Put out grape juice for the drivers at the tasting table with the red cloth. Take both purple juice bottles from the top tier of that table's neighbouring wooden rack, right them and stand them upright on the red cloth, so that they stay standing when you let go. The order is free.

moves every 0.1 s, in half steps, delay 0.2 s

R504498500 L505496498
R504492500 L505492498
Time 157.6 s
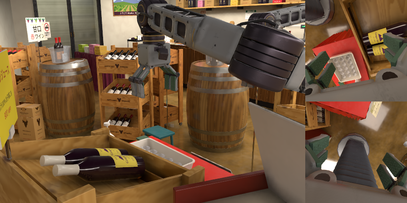C516 R597568538500600500580500560112e688502581 L499558473500600500421501439112e550521388

R503482499e494488499 L503482499e498480504
R503466499e494470499 L503466499e498464504
R503454499e494458499 L505452498e498450504
R504446500e496454498 L505444498e500446504
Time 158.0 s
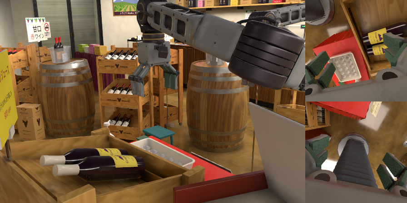C516 R597564538500600500580500560112e688499581 L498555473501600500421501439112e550518388

R504444500e496456498 L505442498e499444506
R503446499e496458498 L504446500e499446506
R503458499e494462499 L503458499e498454504
R503458499e494462499 L503460499e498456504
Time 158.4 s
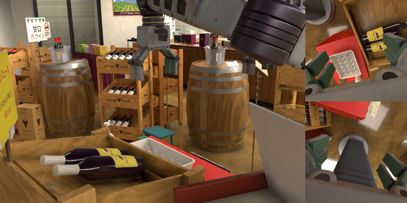C516 R597552538500600500580500560112e689488581 L499542473500600500421501439112e550507388

R504458500e496462500 L504458497e498456504
R504458500e496462500 L505458498e498456504
R504460500e494462499 L505458498e498456504
R504458500e494462499 L505456498e498454504
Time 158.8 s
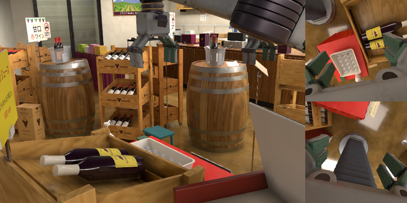C516 R597544539500600500580500560112e689480581 L499535473501600500421501439112e550498388

R503464499e494462499 L504462497e498458504
R503478499e493472501 L504476497e496470503
hold
L504498500
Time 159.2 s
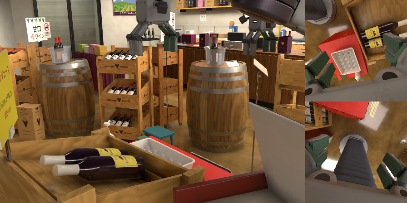C516 R597537538500600500580500560112e688471581 L499528473501600500421501439112e550491388

R504498500
hold
hold
L498482490503504512500
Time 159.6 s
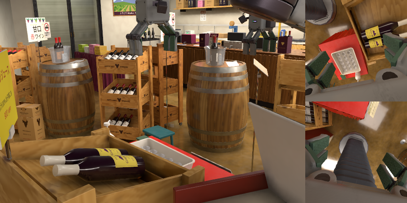C516 R597537539500600500580500560112e688471581 L498528473501600500421501439112e549491388

L492474485505508522500e497544483
L490468484506508523500e496550485
L492468485506506519500e502528487
L493466488506506516500e509504486
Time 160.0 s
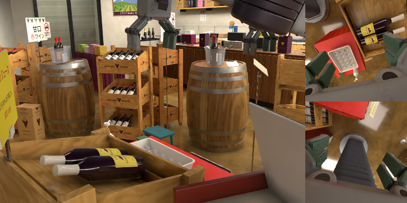C516 R597537538500600500580500560112e688471581 L496524471489599504418493443112e549499385

L495466488506508516500e514488485
L496470485506510514500e521480479
L496472480507510512500e532470471
L495474478510510512500e535472470
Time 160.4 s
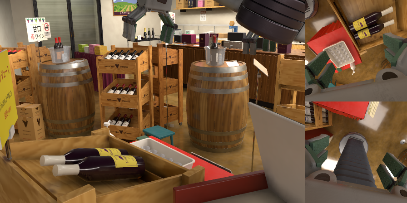C516 R597537539500600500580500560112e688471581 L494518469478597510416486447112e553497380

L494474477511510510500e536472471
L494484475513514511500e548468466
L495498469515518514500e566464456
L500510464518520518500e580468450
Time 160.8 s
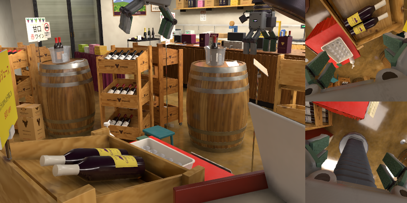C516 R597537538500600500580500560112e688471581 L492514464471594520413483453112e563490373

L502518463523522518500e584476452
L502528463524522519500e576500455
L498532463525520517500
L493532468527520518500
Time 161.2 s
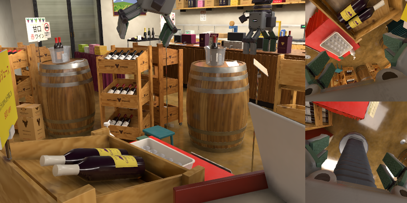C516 R597537539500600500580500560112e688471581 L491518456464585539409478464112e581485362

L482526473526520519500
L470514479523522520500
L451496487519526520500
L431480495513528520500
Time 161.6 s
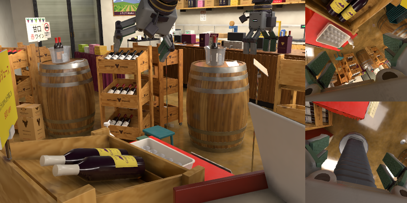C516 R597537538500600500580500560112e688471581 L485524450461568562408469475112e589496355

L418466509506530519500
L417458520503532517500
L425462530500532513500
L434466535497530510500
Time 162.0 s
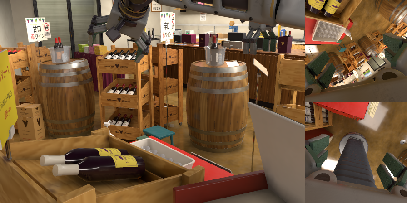C516 R597537538500600500580500560112e688471581 L469519452467561573409460492112e574506360

L448476539497528505500
L457488543498526504500e423512576
L460496545498524504500
L466512548495522502500
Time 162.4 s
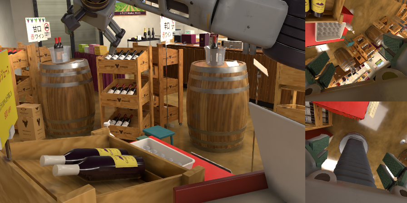C516 R597537539500600500580500560112e689471581 L455515461484560578412456516112e555510375

L469526554492522498500
L474536558490522497500
L477550560484518497500
L479564561479516497500
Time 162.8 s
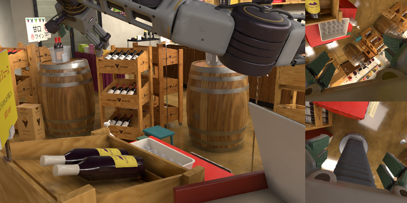C516 R597537539500600500580500560112e689471581 L447521473498565576416458533112e541514395

L484574557472514498500
L490578548464510500500
L492572534461506503500
L495564520460504505500
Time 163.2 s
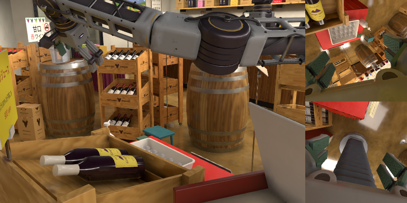C516 R597537539500600500580500560112e689471581 L443536484506577563419467548112e533516416

L495554506461502508500
L496548500460500509500
L493542492462498510500
L494536486463498513500
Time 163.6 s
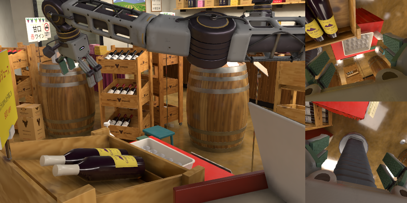C516 R597537539500600500580500560112e689471581 L441549486504592538421480558112e532515428

L495532482462498515500
L494530479462500515500
L495528478465500516500
L499528475465500516500
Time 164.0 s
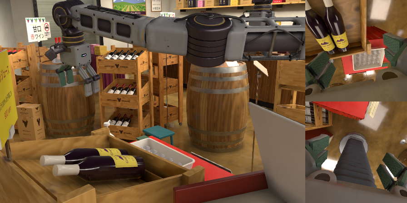C516 R597537539500600500580500560112e689471581 L438558483494599508423490563112e531516432

L501532471464502518500
L505536471466504519500
L512542470469506518500
L518550471471510519500
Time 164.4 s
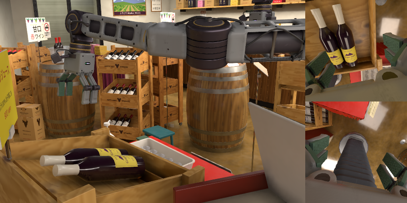C516 R597537539500600500580500560112e689471581 L437566478482597486424495565112e532518428

L529554472473512518500
L539554475477512515500
L530534484487508509500
L514512494
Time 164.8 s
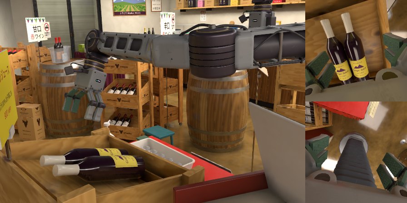C516 R597537538500600500580500560112e688471581 L443578472467589469430500572112e533522418

hold
hold
hold
hold
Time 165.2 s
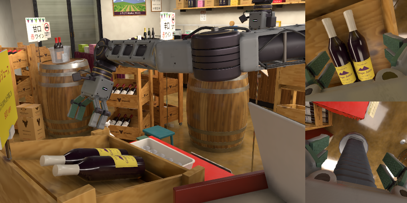C516 R597537539500600500580500560112e688471581 L444580471466588468431500573112e534523416

L505492498
L506490496
L505490498
hold
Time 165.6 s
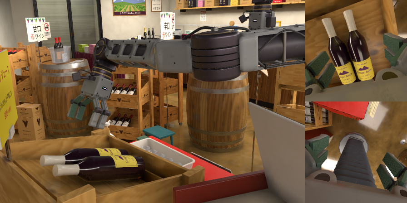C516 R597537538500600500580500560112e688471581 L444579471466588468431500573112e534523416

hold
hold
L483516480505500498474
L460538463513502495500
L447558450516504494500
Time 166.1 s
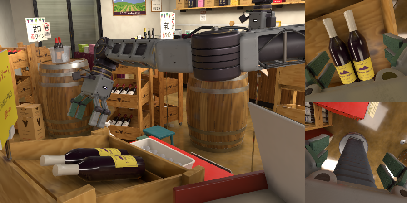C516 R597537539500600500580500560112e688471581 L444579471466589468431500573112e534523416

L446568451516504494500
L459576466512504497500
L477574484507502499500e497524538
L500564504e500520531
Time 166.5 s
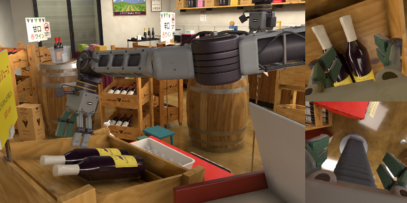C516 R597537538500600500580500560112e688471581 L432593461470593479432495573086e534527419

L517544520
L532534529502502501500
L539530539
L543532550502500501500
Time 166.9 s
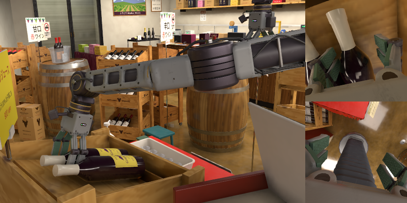C516 R597537538500600500580500560112e689471581 L432606462470594481433494574087e534530421

L540526551
R503498504 L541522549
L543520548
L538516541
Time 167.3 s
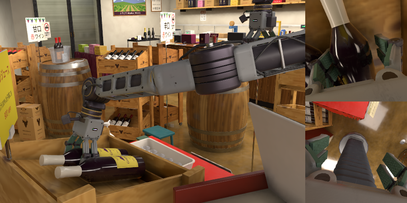C516 R597537538500600500580500560112e689471581 L439612470470593480434495575087e534532421

L531510533
L520504523502500501460
L512500512502500501460
L505498507500500500460
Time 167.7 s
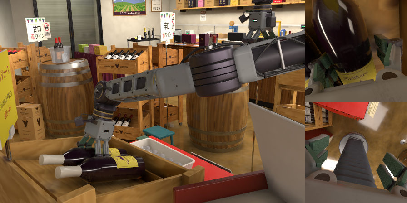C516 R597537538500600500580500560112e688471581 L446615477470594481433494574087e534533421

L504496506
hold
hold
L503496504502500501460
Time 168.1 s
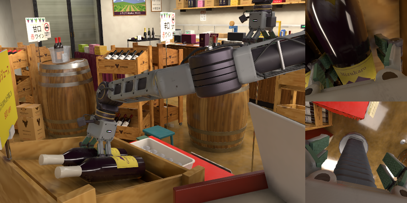C516 R597537538500600500580500560112e688471581 L446616477470594481433494574086e534533421

L504498502502500501490
L502494501502500501490
L500478500502500501490
L497456496499500502500
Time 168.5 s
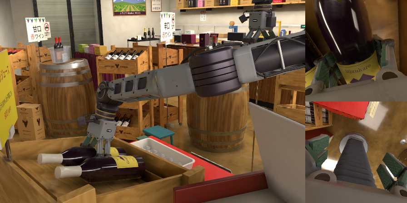C516 R597537539500600500580500560112e688471581 L446616478470594481433494574072e534533421

L496426494497500505500
L501398494495498506500e496470494
L504388495493498510500e495472497
L506392501489498513500e496476503
